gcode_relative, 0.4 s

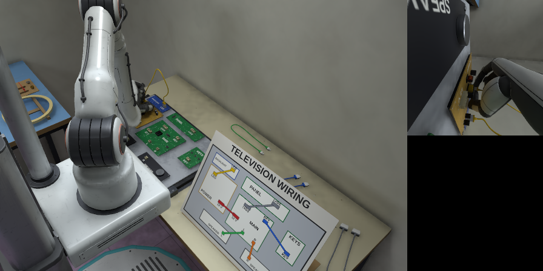R 458 463 48, 83 18 -53, -10 98 18, 0, tips 24 51 153, 28 81 156, 9 64 89, -14 61 79, -31 59 72. Base. Camera -142 -636 967, 47 57 -67, 77 -64 0

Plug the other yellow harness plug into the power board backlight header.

G91 G1 X0.1 Y0.3 Z0.9 A-1.7 B0.1 C0.0 S0.0
M100 (thumb) 1.0 -3.4 2.2
M100 (index) -0.6 3.5 2.3
M100 (middle) 0.0 0.9 -1.7
